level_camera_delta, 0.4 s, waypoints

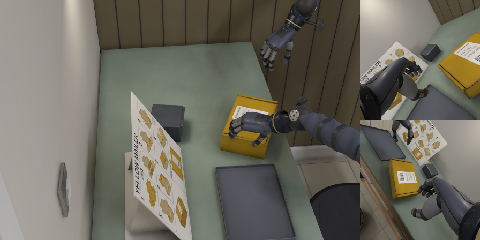R 334 1014 1468, 0 100 0, -86 0 -52, 50, tips 15 14 125, 22 79 126, 4 79 125, -13 80 122, -28 82 109. L 193 1064 1146, -27 95 15, 83 31 -46, 50, tips 15 -14 124, 21 -79 126, 4 -80 125, -12 -80 122, -28 -81 109. Base. Camera 2017, -1 65 76, 100 1 0

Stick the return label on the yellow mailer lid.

done
